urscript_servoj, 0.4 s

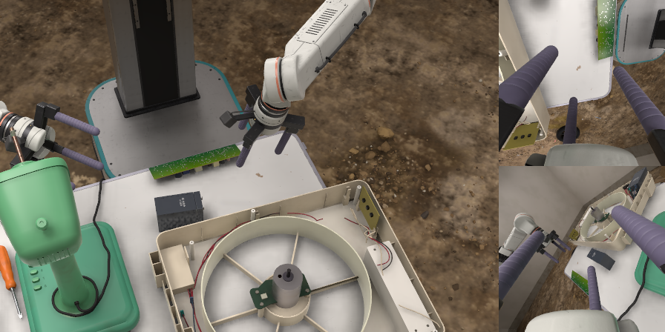R joints 130 89 28 113 36 -30 55, 620 -313 236, 70 71 -7, 72 -70 1, 116. L joints 89 29 86 85 72 100 -59, 618 43 129, -17 -16 -97, -98 -11 18, 97. Torso joints 648. Camera 1512 -352 1353, -55 24 -80, 36 93 3
servoj([2.2667, 1.5546, 0.4865, 1.9736, 0.6357, -0.5254, 0.9625]) # right
rq_move(0) # right
servoj([1.5555, 0.4979, 1.5022, 1.4777, 1.2593, 1.7416, -1.0239]) # left
rq_move(41) # left
set_torso([0.648])

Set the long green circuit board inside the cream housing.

servoj([2.2691, 1.5564, 0.4874, 1.9749, 0.6285, -0.5227, 0.9688]) # right
servoj([1.5727, 0.3962, 1.4494, 1.5384, 1.2471, 1.7342, -1.3847]) # left
rq_move(51) # left
set_torso([0.647])
